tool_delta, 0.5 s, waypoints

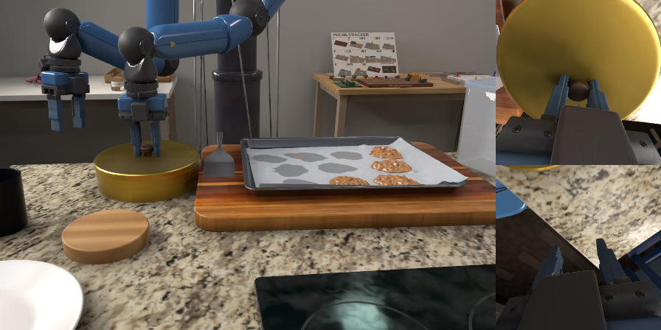R -426 257 935, -6 99 -9, -43 -11 -90, 52. L -222 293 853, 1 100 0, -100 1 -6, 30. Base. Camera 369, 0 36 93, 100 0 0

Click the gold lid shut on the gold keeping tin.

R500500500 L500500511499500500470 B500500500
